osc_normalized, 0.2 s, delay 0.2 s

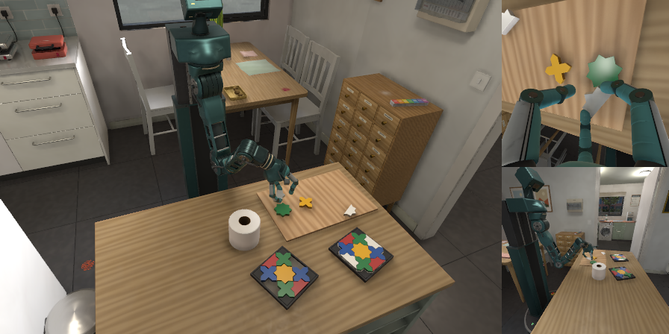R 435 198 69, 16 32 -93, -42 -83 -36, 49, tips 0 -26 150, 31 18 152, -31 18 152. Base. Camera 1186 -248 908, -72 29 -64, 35 94 3

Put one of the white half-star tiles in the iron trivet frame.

[0.188, 0.095, -0.015, -0.005, 0.002, 0.290, 0.54, 0.000, 0.000, 0.000, 0.000, 0.000, 0.000, 0.000, 0.000, 0.000, 0.000, 0.000, 0.000]
